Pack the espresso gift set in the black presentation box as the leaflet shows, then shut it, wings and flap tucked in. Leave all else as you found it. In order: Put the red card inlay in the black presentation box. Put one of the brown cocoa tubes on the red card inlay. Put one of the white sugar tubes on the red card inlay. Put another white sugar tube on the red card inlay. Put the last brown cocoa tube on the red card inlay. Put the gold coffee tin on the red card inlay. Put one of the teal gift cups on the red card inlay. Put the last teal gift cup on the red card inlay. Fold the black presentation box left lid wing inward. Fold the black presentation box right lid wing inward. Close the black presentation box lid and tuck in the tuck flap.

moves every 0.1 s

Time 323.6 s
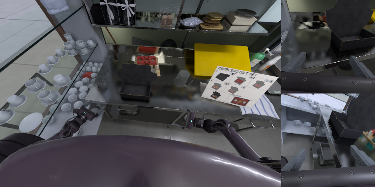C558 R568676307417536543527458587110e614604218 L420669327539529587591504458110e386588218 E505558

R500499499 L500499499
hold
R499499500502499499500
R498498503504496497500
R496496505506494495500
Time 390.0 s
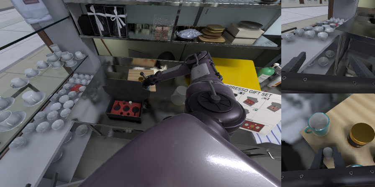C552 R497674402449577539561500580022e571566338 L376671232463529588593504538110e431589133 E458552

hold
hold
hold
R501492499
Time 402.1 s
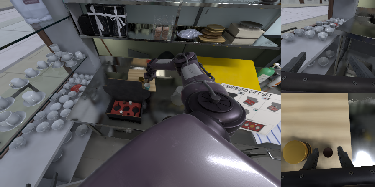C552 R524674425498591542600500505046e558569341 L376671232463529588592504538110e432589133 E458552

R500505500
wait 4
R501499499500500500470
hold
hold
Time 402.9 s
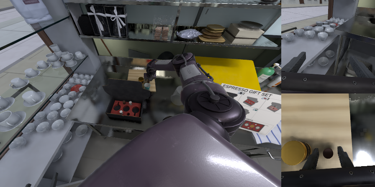C552 R523675425498591542600500505046e556570341 L376671232463529588593504538110e431589133 E458552

hold
hold
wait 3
R500499499500500500491
hold
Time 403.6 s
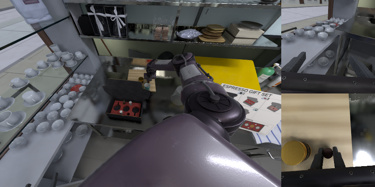C552 R523675425498591542600500505022e556570341 L376671232463529588593504538110e431589133 E458552

hold
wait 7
R500491498
R500482498e504486502
R498469496e511481501
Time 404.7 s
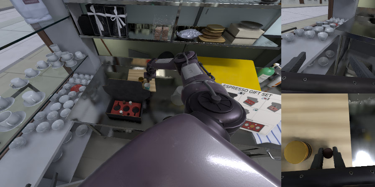C552 R523671424498591542600500505022e558567341 L376671232463529588593504538110e431589133 E458552

R494460491e517480499
R489456484500499500500
R484455478500498500500
R482455476500497500500
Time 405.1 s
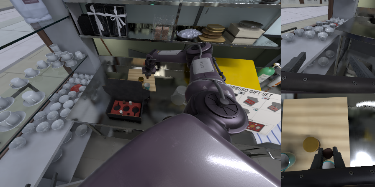C552 R518652418497590543600500507022e568557340 L376670232463529588592504538110e431589133 E458552

R481457474499496500500
R480457473499495500500
R480458472500494500500
R480459471500494500500
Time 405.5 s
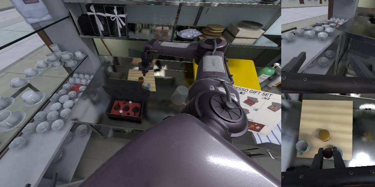C552 R510633407493590542599500514022e574552337 L376670232463529588593504538110e431589133 E458552

R480460470499494500500
R479461469499493499500e498488500
R478461467500493499500e496487501
R478463466500493500500e496489501
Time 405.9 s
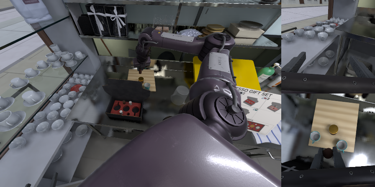C552 R501616393490590542597500524022e576548337 L376670232463529588592504538110e431589133 E458552

R479466464499493500500e495487501
R478468462499493500500e489480502
R477472459499494500500e488474501
R477478456500495500500e485471500
